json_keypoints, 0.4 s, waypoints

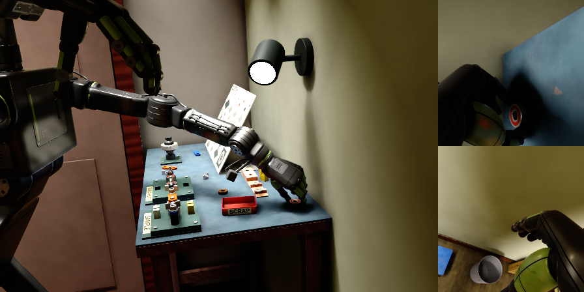R 442 -489 416, -1 0 -100, 100 0 -1, 96, tips 15 -12 123, 21 106 124, 4 106 125, -13 107 122, -28 104 102. L 727 62 14, 33 37 -87, -75 66 0, 19, tips 14 -23 125, 14 -71 126, 7 -43 74, -10 -40 66, -22 -39 59. Base. Camera 614 -960 459, -8 96 -26, 99 6 -8
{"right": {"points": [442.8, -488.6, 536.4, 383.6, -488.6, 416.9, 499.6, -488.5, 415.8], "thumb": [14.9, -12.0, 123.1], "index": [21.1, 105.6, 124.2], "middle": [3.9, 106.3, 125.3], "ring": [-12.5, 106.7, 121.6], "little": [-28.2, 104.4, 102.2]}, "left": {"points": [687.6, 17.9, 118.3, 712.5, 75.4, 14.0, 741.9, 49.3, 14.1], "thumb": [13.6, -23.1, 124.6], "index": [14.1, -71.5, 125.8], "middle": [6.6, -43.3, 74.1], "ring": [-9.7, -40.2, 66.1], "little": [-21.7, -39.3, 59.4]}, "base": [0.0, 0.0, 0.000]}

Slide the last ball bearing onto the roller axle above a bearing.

{"right": {"points": [442.4, -488.4, 536.3, 384.1, -488.4, 416.4, 500.1, -488.5, 416.1]}, "left": {"points": [686.5, 19.2, 115.1, 718.2, 70.5, 10.9, 733.5, 56.7, 10.7], "thumb": [15.4, -30.1, 123.4], "index": [15.7, -61.4, 123.9], "middle": [6.6, -43.4, 73.5], "ring": [-9.7, -40.2, 64.1], "little": [-21.4, -39.2, 58.1]}, "base": [-0.1, 0.0, 0.000]}
